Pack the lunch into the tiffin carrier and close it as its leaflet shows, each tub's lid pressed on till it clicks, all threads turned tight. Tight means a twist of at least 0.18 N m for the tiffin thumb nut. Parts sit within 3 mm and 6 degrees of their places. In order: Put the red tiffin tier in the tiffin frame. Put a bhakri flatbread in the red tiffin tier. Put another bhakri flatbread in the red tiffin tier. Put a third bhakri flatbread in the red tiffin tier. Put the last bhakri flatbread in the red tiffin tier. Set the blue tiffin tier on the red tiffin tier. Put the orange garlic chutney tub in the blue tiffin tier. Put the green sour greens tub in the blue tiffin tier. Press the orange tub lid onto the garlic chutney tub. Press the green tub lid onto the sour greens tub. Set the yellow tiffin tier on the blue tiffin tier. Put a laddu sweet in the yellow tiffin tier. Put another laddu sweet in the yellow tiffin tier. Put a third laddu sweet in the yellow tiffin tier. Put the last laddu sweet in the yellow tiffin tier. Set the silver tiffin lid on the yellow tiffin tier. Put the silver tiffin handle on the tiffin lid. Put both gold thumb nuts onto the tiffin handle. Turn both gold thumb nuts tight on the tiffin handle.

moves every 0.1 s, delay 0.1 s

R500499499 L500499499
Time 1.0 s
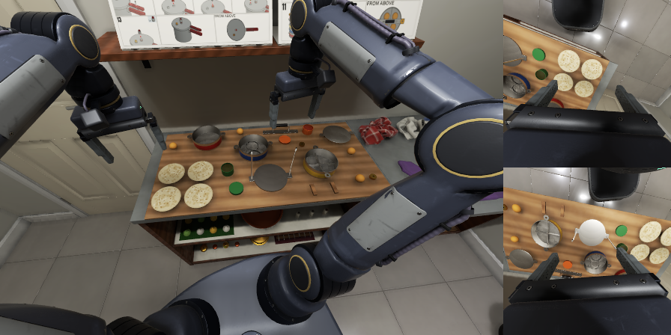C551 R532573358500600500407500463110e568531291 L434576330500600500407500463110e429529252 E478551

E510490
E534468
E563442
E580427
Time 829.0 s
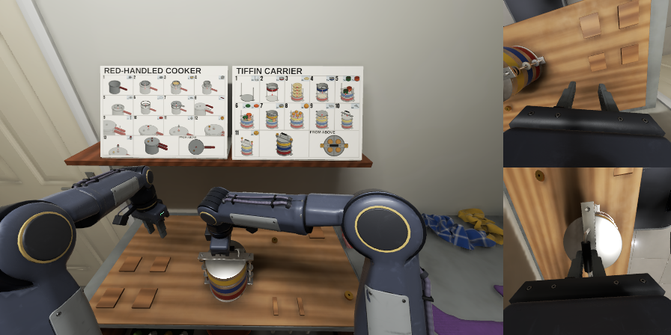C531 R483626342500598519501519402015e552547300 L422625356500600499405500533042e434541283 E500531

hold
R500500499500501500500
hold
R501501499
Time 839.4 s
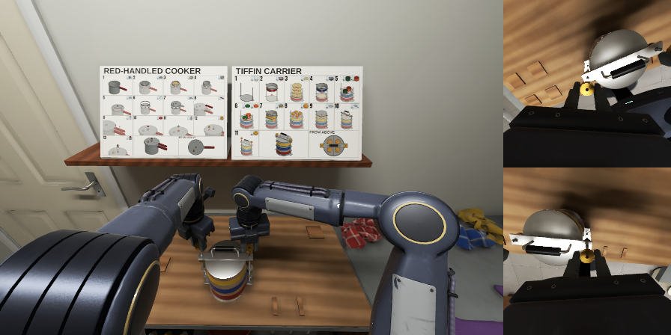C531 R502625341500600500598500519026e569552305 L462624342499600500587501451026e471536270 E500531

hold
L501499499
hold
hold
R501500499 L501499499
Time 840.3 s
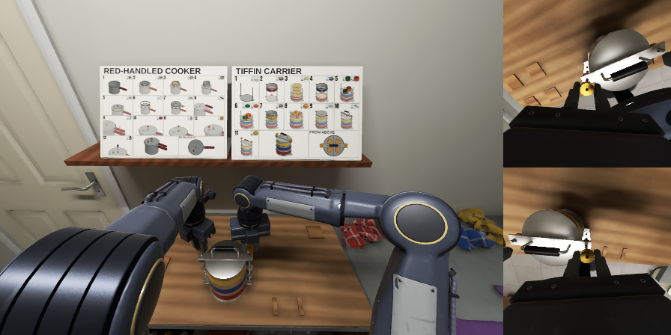C531 R502625342500600500598500519026e570552305 L463624342500600500587501451026e471536270 E500531

hold
R499503500 L499503499
R498507500 L499507498
R499509500 L499509498
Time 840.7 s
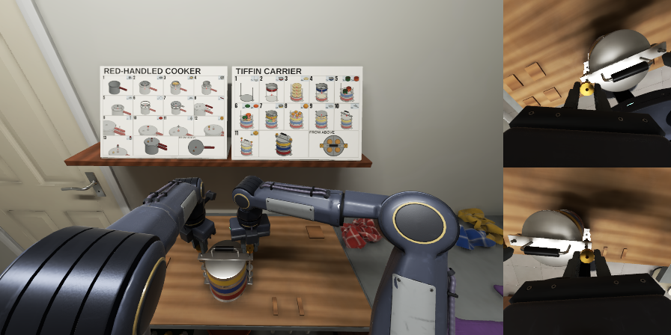C531 R502627342500600500598500519026e569553305 L462626342500600500587501451026e472536270 E500531

R500507499 L500508499
R500506499 L500507499
R500506499 L500506499
R500506499 L500505499
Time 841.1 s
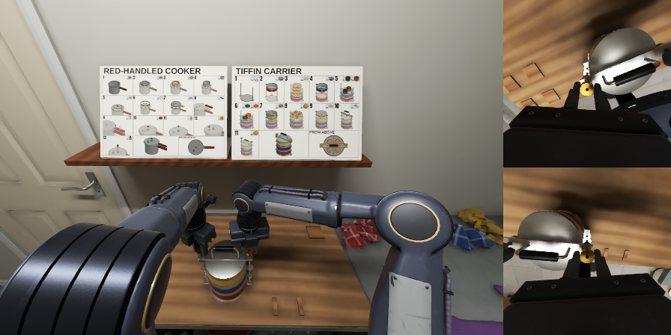C531 R502630342500600500598500519026e569554306 L462629342499600500587501451026e472536272 E500531

R500505499 L500505499
R500505499 L500506499
R500505499 L500506499
R500503499
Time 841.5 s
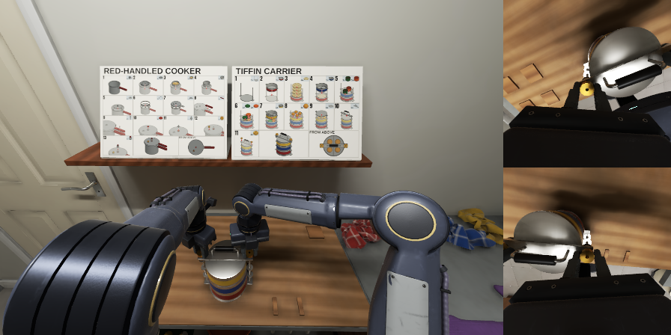C531 R502632342500600500598500519026e569554307 L462632342500600500587500451026e473537273 E500531

L500501499500500500500
hold
hold
R500501499500523500500 L500501499500522500500
R500501499500545501500 L500501499500545500500
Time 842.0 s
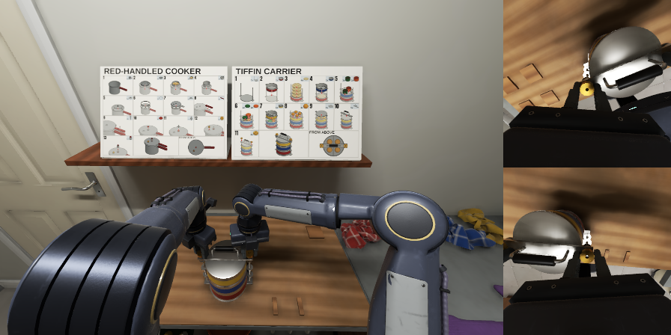C531 R502632342500600500600500508026e568554307 L462632342500600500582500442026e471537273 E500531

R500501499500557500500 L500501499500557499500
R500501499500558500500 L500501499500558499500
R500501499500557500500 L500501499500557500500
R500501499500557500500 L500501499500557500500
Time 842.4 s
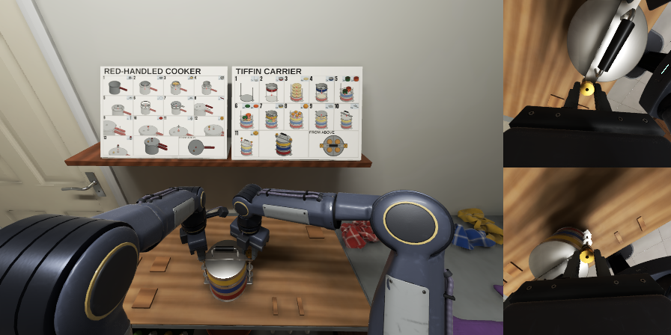C531 R502632342500600500575500433026e565549303 L462632342500600500514500401026e460535274 E500531

R500501499500558500500 L500501499500558500500
R500501499500556500500 L500501499500556500500
R500501499500556500500 L500501499500556500500
R500501499500558500500e492495493 L500501500500558500500
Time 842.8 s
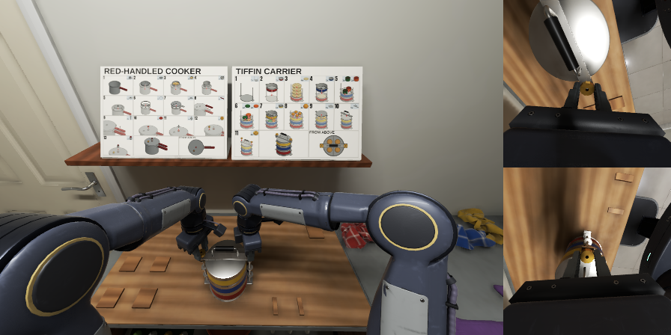C531 R502632342500600500501500400026e561546299 L462632342500600500437500422026e452535274 E500531

R500501499500557500500 L500501500500557500500
R500501499500557500500 L500501500500557500500e491502503
R500501499500558500500 L500501500500557500500
R500501499500557500500 L500501500500557500500
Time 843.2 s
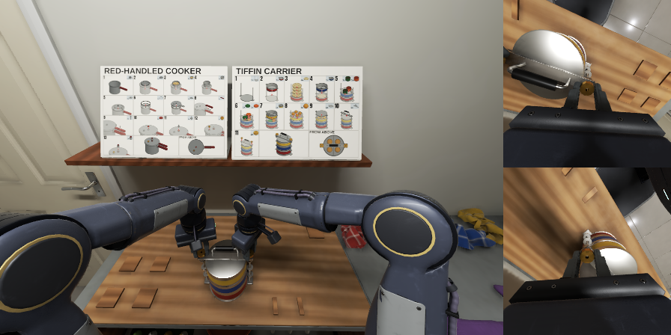C531 R502632342500600500429500430026e557544296 L462632342500600500400500492026e447536275 E500531

R500500499500558500500 L500501500500558500500
R500500499500557500500 L500501500500557500500
R500500499500556500500 L500501500500557500500
R500500499500557500500 L500501500500558500500
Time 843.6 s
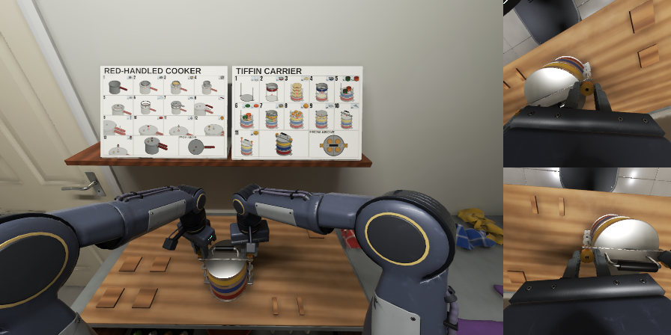C531 R502632342500600500400500506026e552542292 L462632342500600500427500568026e442536276 E500531

R500500499500556500500 L500501500500556500500
R500500499500557500500 L501501499500557500500
R500500499500557500500 L501501499500558500500
R500500499500556500500 L501501499500557500500
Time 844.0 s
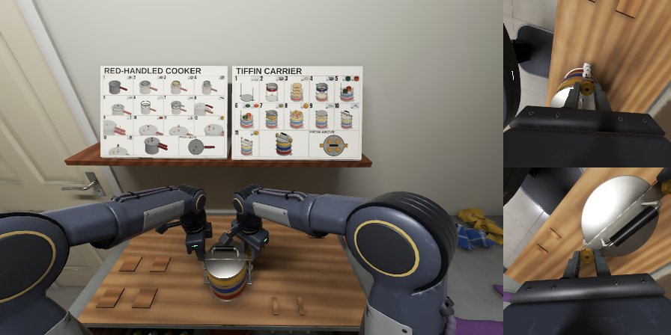C531 R502632342500600499435500576026e548540288 L462632342500600500498500600026e438537277 E500531

R500500499500557500500 L501500499500558500500
R500500499500557500500 L501500499500558500500e496501502
R500500499500557500500 L501500499500558500500
R500500499500554500500 L501500499500554500500
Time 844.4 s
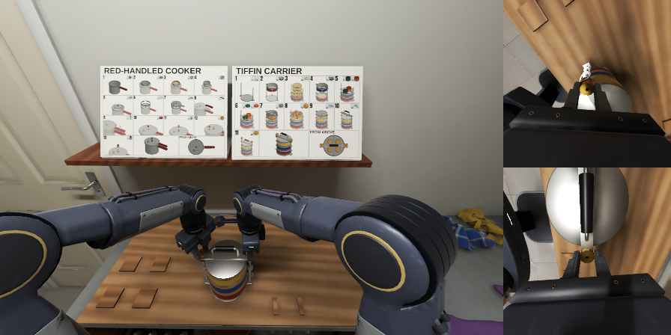C531 R502632342500600500502500600026e544539285 L462632342500600500566500576026e436538277 E500531

R500500499500534500500 L500500499500534500500
L500500499500513500500
hold
hold
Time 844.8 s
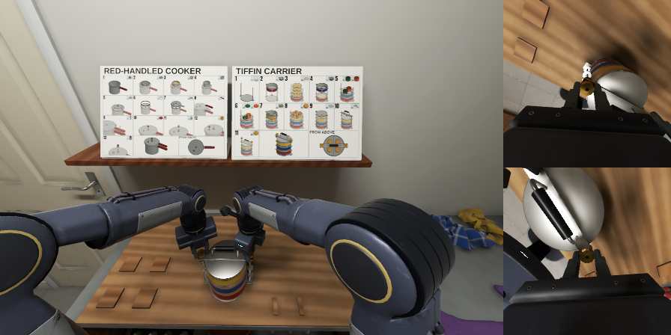C531 R502632342500600500541500591026e540539282 L462632342500600500590500543026e435539278 E500531

R500500499500500500510 L500500499500500500510
R500500499500500500506 L500500499500500500507
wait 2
R501500499500496500500 L501500499500496500500
R501499499500477500500 L501500499500477500500
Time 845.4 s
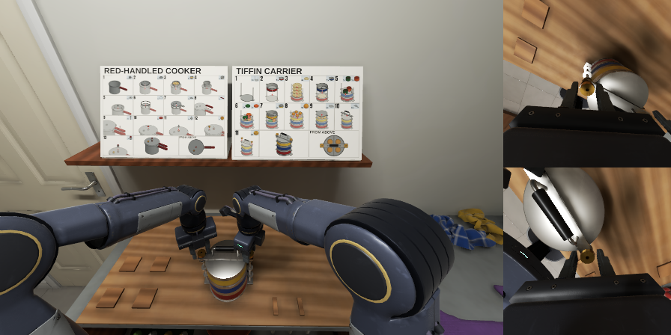C531 R502633342500600500541500591032e540539283 L462632342500600500590500544033e435539278 E500531

R501499499500457500500 L501499499500456500500
R500499499500447500500 L501499499500446500500
R501500499500443500500 L501499499500443500500
R501499499500443500500 L500499499500443500500
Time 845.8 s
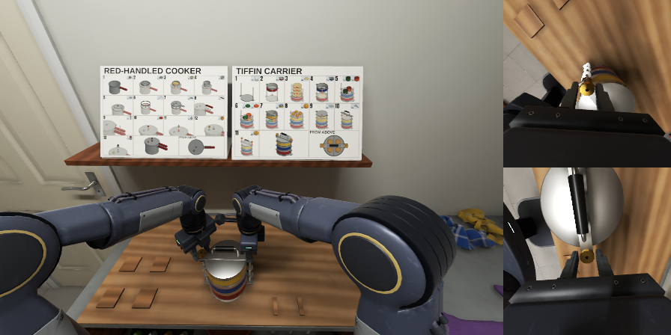C531 R502633342500600500481500598032e545540286 L462632342500600500548500588033e437538277 E500531

R501499499500444500500 L500499499500444500500
R500499499500443500500 L501499499500444500500
R500500499500443500500 L501500499500444501500e512498498
R500499499500444500500 L500500499500444500500
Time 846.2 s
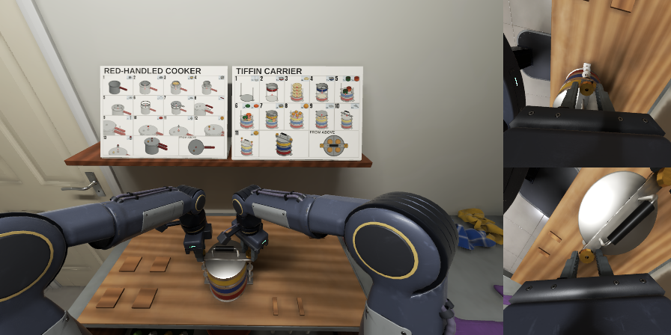C531 R502632342500600500415500553032e550541289 L462632342500600500469500595033e440537276 E500531

R501499499500444500500 L500499499500443500500
R500499499500444500500 L500499499500443500500
R500500499500444500500 L501499499500444500500
R500500499500444500500 L501499499500445500500
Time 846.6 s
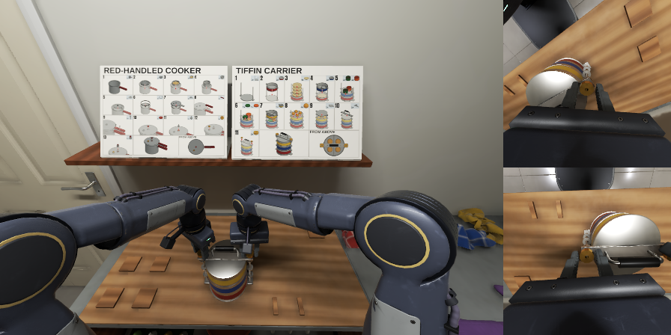C531 R502632342500600500401500484032e553542292 L462632342500600500414500550033e443536276 E500531

R501500499500444500500 L500499499500444500500
R501499499500443500500 L500499499500443500500e515498499
R500499499500444500500 L500500499500444500500
R500499499500443500500 L501500498500443500500
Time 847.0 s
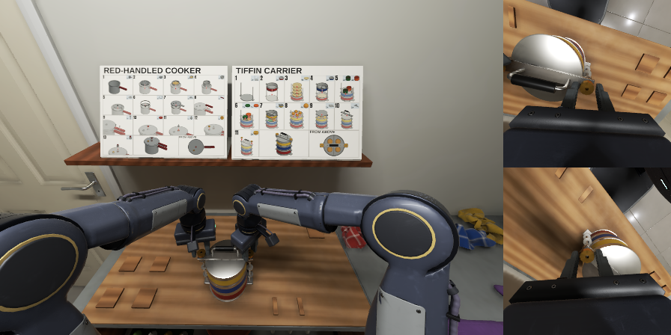C531 R502632342500600500453500412032e559545296 L462632342500600500407500462033e449535275 E500531

R500500499500444500500e512509511 L500499498500444500500
R500499499500443500500 L500499499500443500500
R501499499500444500500 L501499500500444500500
R500500499500444500500 L501499499500444500500
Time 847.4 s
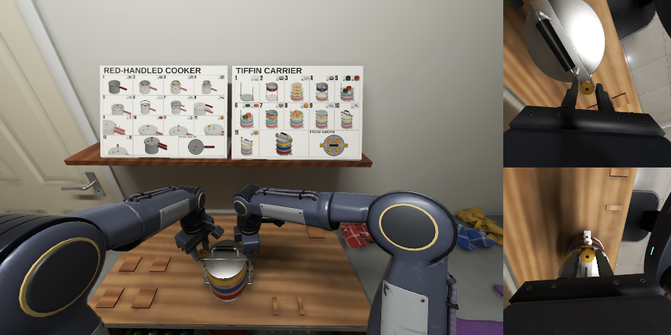C531 R502632342500600500532500405032e563548301 L462632342500600500464500407033e455535274 E500531

R500500498500443500500 L500499499500443500500e524500499
R500499499500444500500 L500500499500444500500
R500499499500444501500 L500500499500444500500
R500500499500444501500 L500500498500445500500
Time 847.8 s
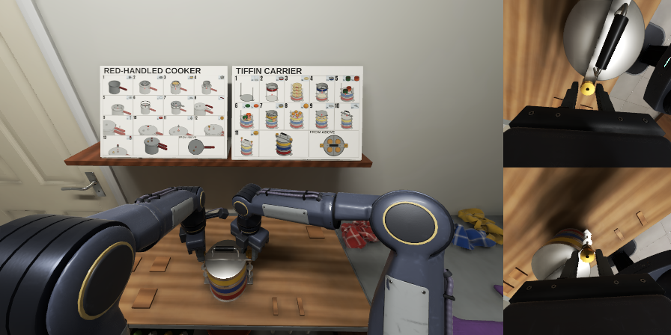C531 R502632342500600500592500460032e567552305 L462632342500600500545500411033e465536273 E500531

R500500499501449500500 L500499499500449500500
R500500499501466500500 L500499499500466500500
R500499499500487500500 L500499499500487501500
hold
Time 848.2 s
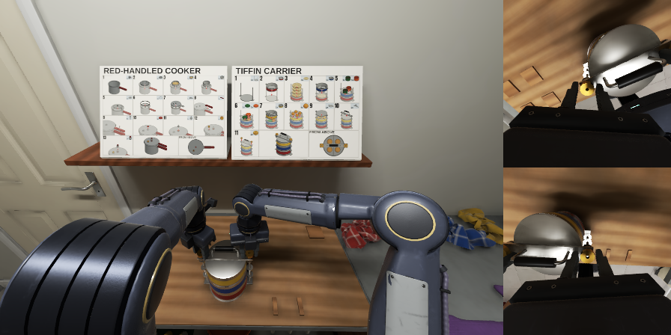C531 R502632342500600500598500518032e569554307 L462632342500600500587500451033e472537273 E500531

R500499499500500500468 L500499499500500500468
hold
hold
hold
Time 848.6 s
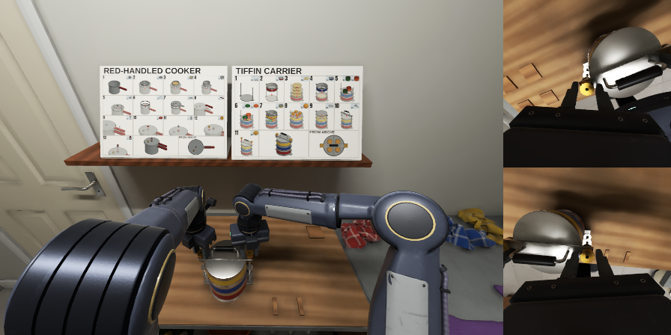C531 R502632342500600500598500519032e569554307 L462632342500600500588500452033e472537273 E500531

hold
hold
R500499499500504500500 L500500499500504500500
R500499499500523500500 L500500499500523500500
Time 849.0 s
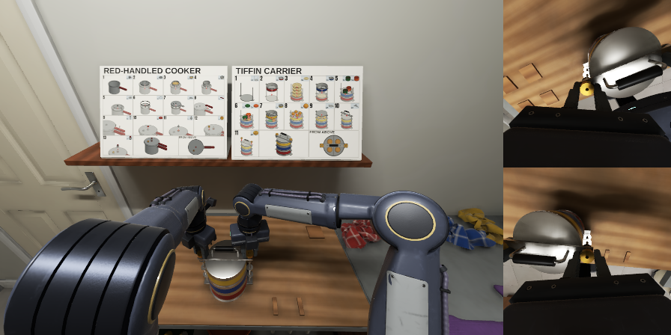C531 R502632342499600500598501519025e569554307 L462632342500600500587500451026e472537273 E500531

R500500499500544500500 L500500499500544500500
R500500499500555500500 L500500499500555500500
R500500499500555500500 L500500499500556500500
R500500499500555500500 L500500499500556500500
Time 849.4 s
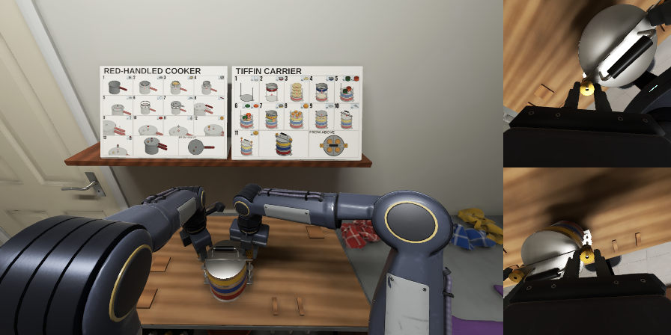C531 R502632342500600500594500467025e567551304 L462632342500600500551500414026e465536273 E500531

R500500499500557500500 L500500499500557500500
R499500499500557500500e492494493 L500500499500556499500
R499500499500557500500 L500500499500556499500
R499500499500556500500 L500500499500556500500
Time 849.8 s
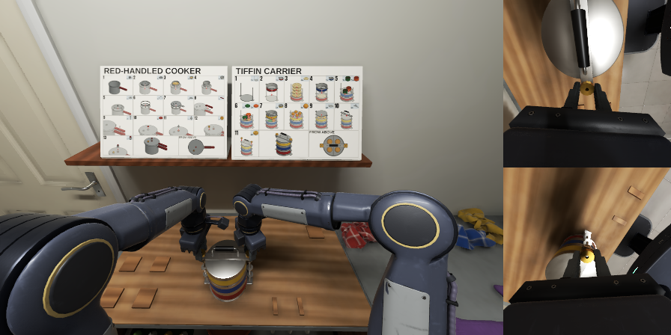C531 R502632342500600500532500405025e562547300 L462632342500600500463500407026e453535274 E500531

R499500499500556500500 L500500500500557500500
R499500499500557500500 L500500500500556500500
R499500499500557500500 L500500500500557500500
R500500499500556500500 L500500499500556500500
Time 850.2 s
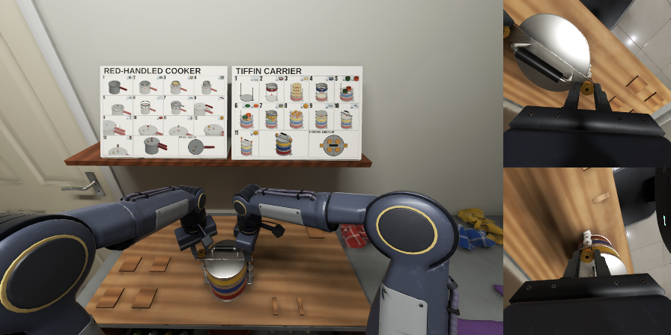C531 R502632342500600500451500413025e558544296 L462632342500600500407500464026e447536275 E500531

R500500499500555500500 L500500499500555500500
R500500500500556500500 L500500499500556500500e493501502
R500500500500556500500 L500500499500556500500
R500500500500558500500 L500500499500557500500
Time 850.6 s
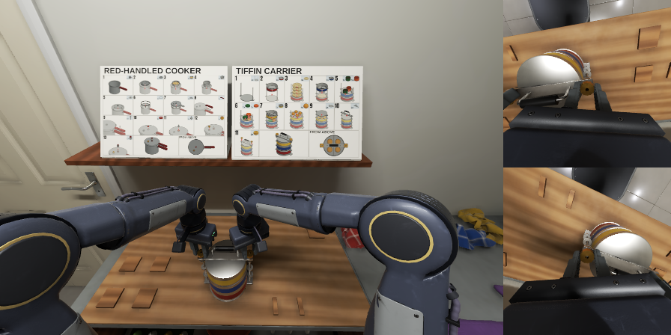C531 R502632342500600500403500475025e553542292 L462632342500600500410500543026e443536276 E500531

R500500500500556500500 L501500499500556500500
R500500500500556500500 L501500499500557500500
R500500500500556500500 L501500499500557500500
R500500500501556500500 L501500499500556500500
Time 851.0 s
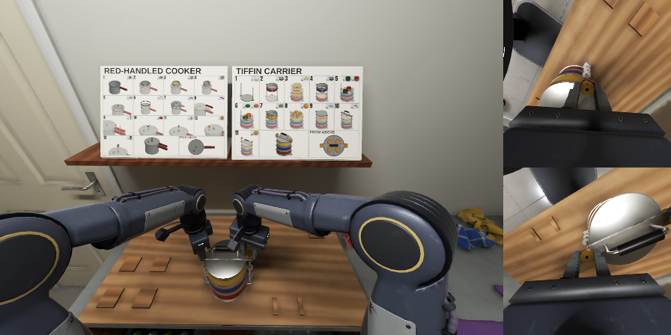C531 R502632342500600499416500554025e549541289 L462632342500600500470500595026e439537277 E500531

R500500500500556499500 L501500499500556500500
R500500499500557499500 L501500499500557500500
R500500499500557500500 L501500499500557500500
R500500499500556500500 L501500499500556500500
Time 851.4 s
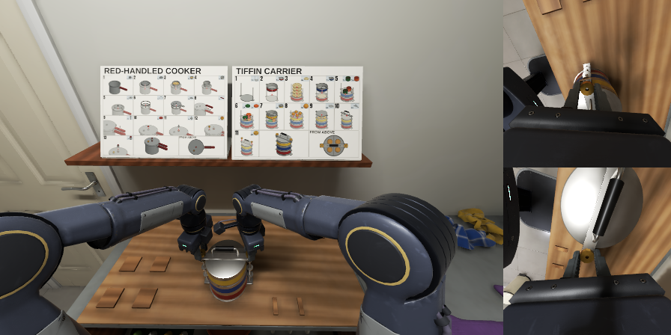C531 R502632342500600499481501598025e543539285 L462632342500600500549500587026e436538277 E500531

R500500499500554500500 L501500499500553500500
R500500499500534500500 L501500499500534500500e500501501
hold
R500500499500502500500
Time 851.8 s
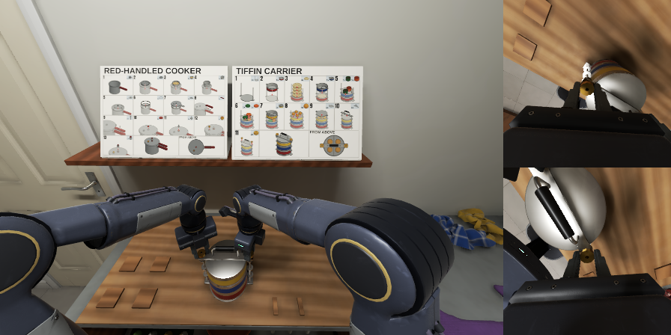C531 R502632342500600500541500591025e539539283 L462632342500600500590500544026e435538278 E500531

hold
hold
R500500499500499500510 L500500498500500500510
R500500499500499500507 L500500498500500500507
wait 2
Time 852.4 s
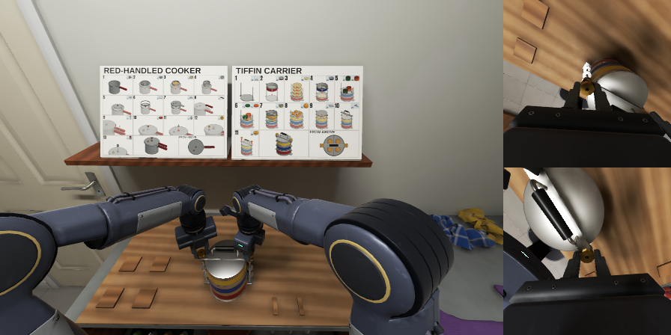C531 R502632342500600500541500591025e539539282 L462632342500600500590500543026e435538277 E500531

hold
hold
R501499499500497500500 L501499500500496500500
R501499499500478500500 L501499500500477500500
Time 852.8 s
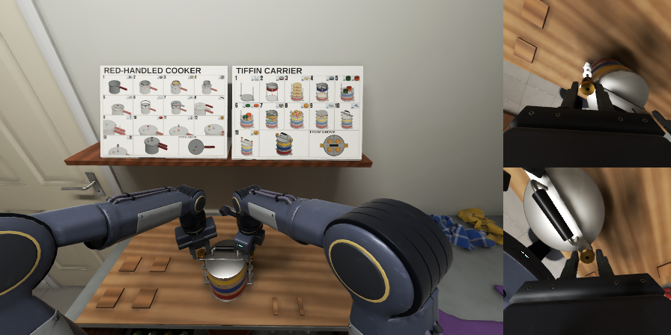C531 R502632342500600499541501591032e539539283 L462632342500600500590500543033e435538277 E500531

R501500499500456500500 L501500499500457500500
R501500499500446500500 L501499499500446500500
R501499499500444500500 L501499499500444500500
R501499499500444500500 L500499499500444500500
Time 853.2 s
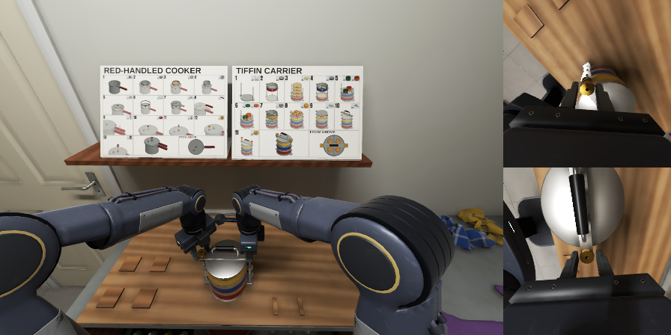C531 R502632342500600499481501598032e544540286 L462632342500600500548500588033e437538277 E500531

R501499499500444500500 L500500498500443500500
R500499499500443501500 L500500499500443500500
R500499499500443501500 L501499499500444500500
R501500499500443500500 L501499499500443500500
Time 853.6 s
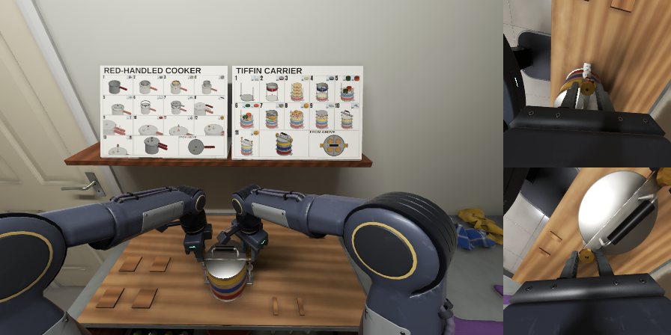C531 R502632342500600500415500553032e550541289 L462632342500600500469500595033e440537276 E500531

R501500499500443500500 L500499499500443500500e513497499
R500500499500444500500e513505511 L500500499500444500500
R500500499500445500500 L501499499500444500500
R500500499500443500500 L500500499499443500500
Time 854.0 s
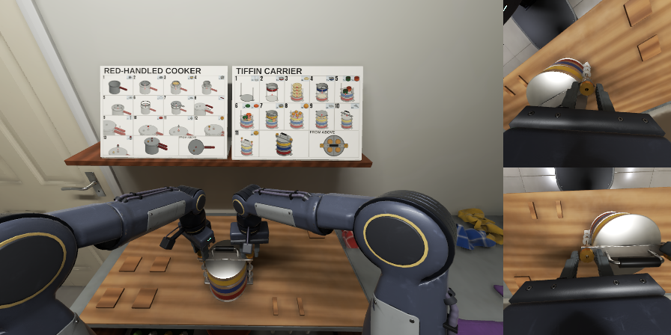C531 R502632342500600500403500474032e555543294 L462632342500600500409500542033e444536275 E500531

R500499499500444500500 L500499499500444500500
R500499499500445500500 L500499499500444500500
R501499499500444500500 L501499498500444500500
R501500499500444500500 L501500499500445500500
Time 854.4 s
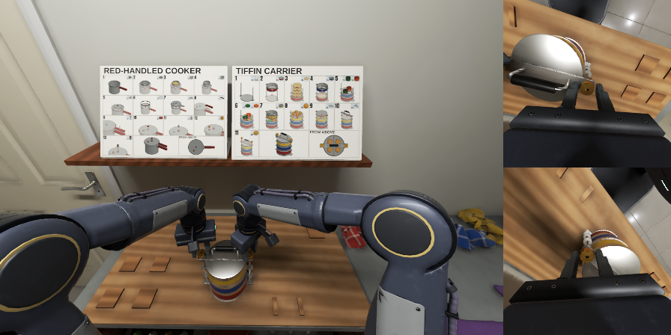C531 R502632342500600500453500412032e559545297 L462632342500600500408500462033e449535275 E500531

R500500499500444500500 L501500499500444500500
R500499499500445500500 L500499499500444500500
R500499499500443500500 L500499499500443500500e521500499
R500500499500443501500 L500499499500443500500
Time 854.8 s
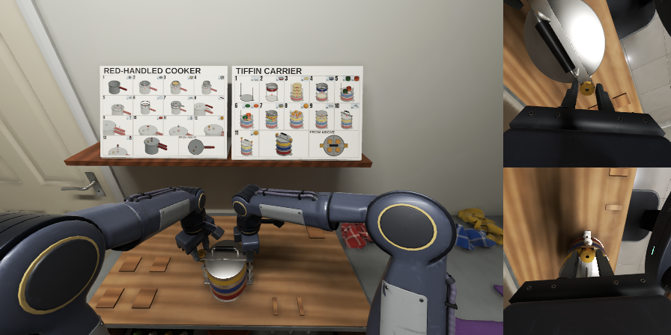C531 R502632342500600500533500405032e563548301 L462632342500600500465500406033e455535274 E500531

R500500499500444501500 L500499499500445500500
R501499499500443500500 L500499499500443500500
R500499499501444500500 L500500499500444501500
R500500499501444500500 L500500499500444501500
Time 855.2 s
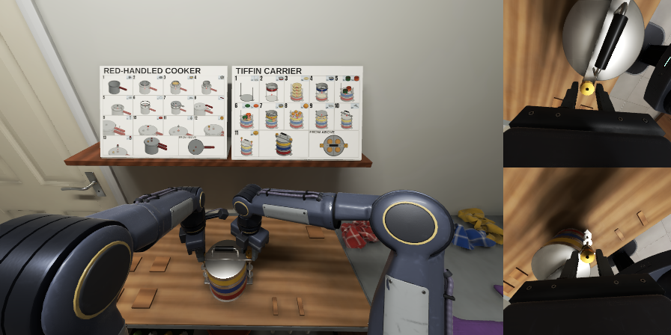C531 R502632342500600500591500459032e567552305 L462632342500600500544500410033e465535273 E500531

R500500498500447500500e510513512 L500499499500447500500
R500500499500466500500 L500499499500466500500
R500499499500487500500
hold
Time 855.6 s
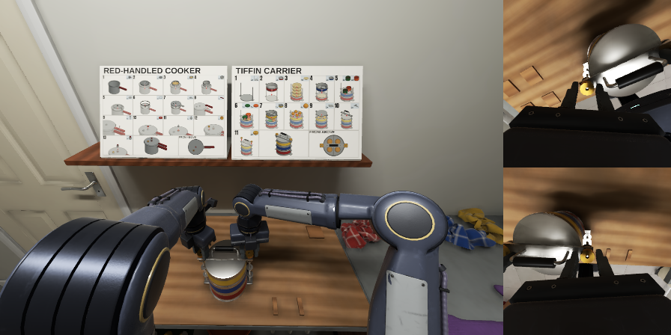C531 R502632342500600500598500518032e570555308 L462632342500600500587500451033e472537273 E500531

R500499499500500500468 L500499499500500500468
hold
L500500499
R500500499
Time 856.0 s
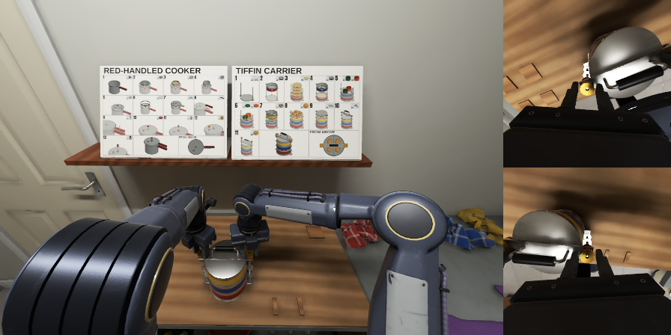C531 R502632342500600500598500519026e570555308 L462632342500600500588500452026e472537273 E500531

R500500499500504500500 L500500499501504500500
R500500499500523500500 L500500499501523500500
R500500499500544500500 L500500499500544500500
R500500499500555500500 L500500499500555500500
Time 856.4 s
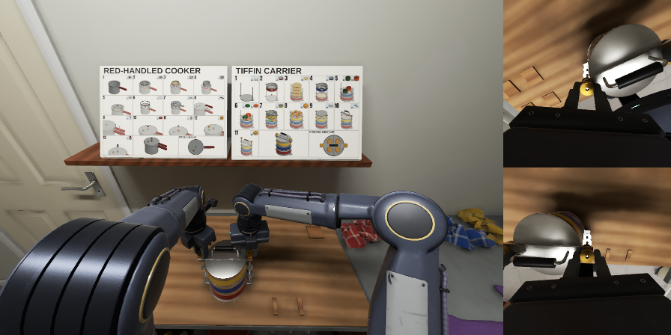C531 R502632342500600500600500497025e568553306 L462632342500600500575500433026e467536273 E500531

R500500499500555500500 L500500499500556500500
R500500499500555500500 L500500499500555500500
R500500499500557500500 L500500499500556500500
R500500499500556500500 L500500499500556500500
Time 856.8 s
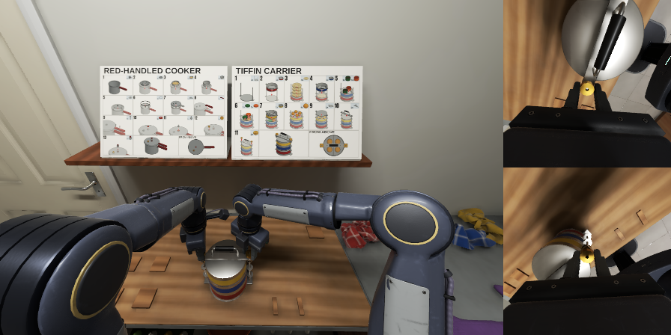C531 R502632342500600500567500426025e564549302 L462632342500600500504500400026e457535274 E500531

R500500499500557500500 L500500499500557499500
R500500499500557500500 L500500499500557499500
R500500499500557500500 L500500499500557500500
R500500499500557500500 L500500499500557500500
